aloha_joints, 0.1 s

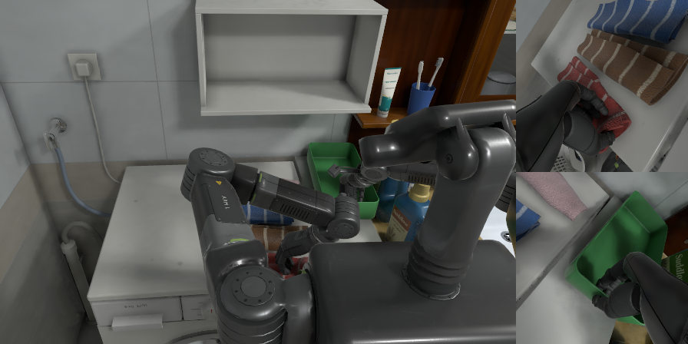R joints 89 29 -96 90 60 -67 64, 556 -85 52, -13 -1 -99, 99 9 -13, 0, tips 15 38 124, 21 52 126, 4 51 125, -12 49 122, -28 49 109. L joints 93 17 -108 117 75 -105 166, 358 83 28, -4 -8 -100, -41 -91 10, 29, tips 15 -24 124, 21 -67 126, 4 -69 125, -13 -68 123, -28 -70 110. Torso joints 292. Base. Camera -301 249 786, 81 -7 -58, -6 -100 3
[1.625, 0.296, -1.883, 2.033, 1.313, -1.825, 2.897, 0.30, 0.015, -0.024, 0.124, 0.021, -0.067, 0.126, 0.004, -0.069, 0.125, -0.013, -0.068, 0.123, -0.028, -0.070, 0.110, 1.550, 0.501, -1.671, 1.574, 1.051, -1.174, 1.111, 0.00, 0.015, 0.038, 0.124, 0.021, 0.052, 0.126, 0.004, 0.051, 0.125, -0.012, 0.049, 0.122, -0.028, 0.049, 0.109, 0.292, 0.000, 0.000, 0.000]

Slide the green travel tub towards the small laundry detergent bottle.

[1.648, 0.267, -1.913, 2.023, 1.331, -1.805, 2.916, 0.45, 0.015, -0.018, 0.124, 0.021, -0.079, 0.124, 0.004, -0.075, 0.125, -0.013, -0.074, 0.122, -0.028, -0.076, 0.109, 1.547, 0.499, -1.673, 1.571, 1.049, -1.173, 1.110, 0.00, 0.015, 0.054, 0.118, 0.020, 0.044, 0.122, 0.004, 0.049, 0.124, -0.012, 0.046, 0.120, -0.027, 0.049, 0.109, 0.293, 0.000, 0.000, 0.000]
